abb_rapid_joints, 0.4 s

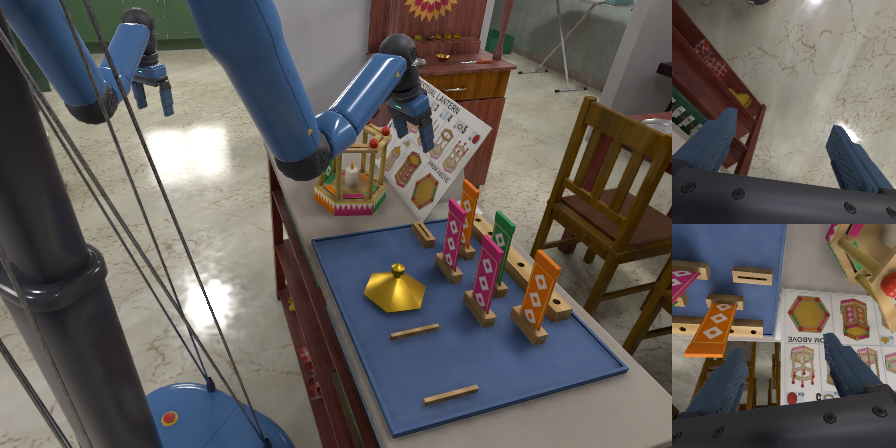R joints 8 19 98 -7 -96 17, 605 -317 1079, 34 -17 -93, 45 89 0, 80. L joints 27 17 96 0 -114 -27, 482 418 1041, 0 0 -100, 0 100 0, 94. Torso joints 842. Base. Camera -376 -631 1535, 72 38 -57, 49 -87 3
T_ROB_R: MoveAbsJ [8.1,19.2,97.7,-6.8,-95.9,17.0], vmax, fine, tool0;
T_ROB_R: g_MoveTo 79.9;
T_ROB_L: MoveAbsJ [26.7,17.5,96.2,0.0,-113.7,-26.7], vmax, fine, tool0;
T_ROB_L: g_MoveTo 94.0;
Set_torso [841.6];
Set_base [0.0,0.0,0.0];

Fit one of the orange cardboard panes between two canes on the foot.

T_ROB_R: MoveAbsJ [17.4,17.7,95.5,-9.6,-88.4,19.5], vmax, fine, tool0;
Set_base [0.2,0.0,0.0];
